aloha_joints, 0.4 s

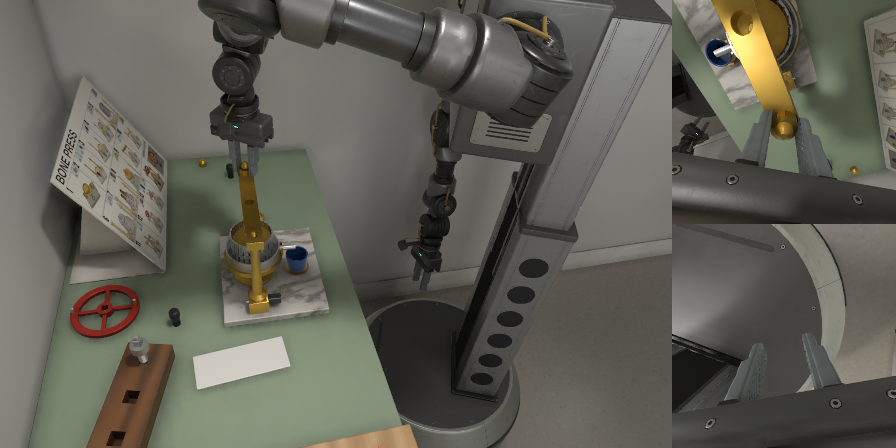R joints 4 7 -116 24 6 -4 -93, 83 -172 397, 3 24 -97, 47 -86 -19, 40. L joints 110 16 -127 103 -56 12 -107, 517 155 985, 0 0 -100, 98 -19 0, 26. Torso joints 799. Base. Camera 219 936 1572, 10 -74 -66, -98 -18 6
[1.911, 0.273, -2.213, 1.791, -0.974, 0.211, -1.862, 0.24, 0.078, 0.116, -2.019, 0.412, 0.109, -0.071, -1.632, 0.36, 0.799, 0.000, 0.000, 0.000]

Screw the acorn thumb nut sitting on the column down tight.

[1.933, 0.258, -2.252, 1.795, -0.933, 0.221, -2.582, 0.00, 0.083, 0.125, -2.020, 0.434, 0.109, -0.083, -1.633, 0.36, 0.798, 0.000, 0.000, 0.000]
